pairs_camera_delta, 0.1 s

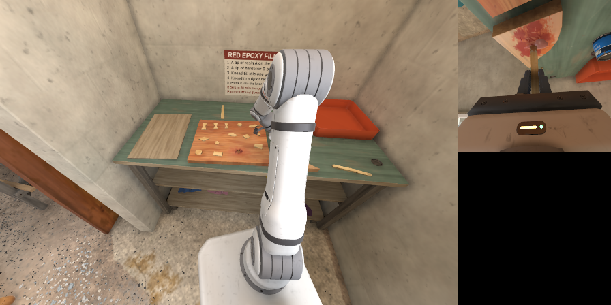R 284 -36 736, 68 63 37, 30 -70 65, 16. Base. Camera 627, 0 -68 -73

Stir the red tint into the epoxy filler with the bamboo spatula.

position x=-3 y=+9 z=-7 rotation rx=-0.4 ry=+0.0 rz=+0.2 grip=-8 | base forward=+0 left=+0 turn_left=+0.0
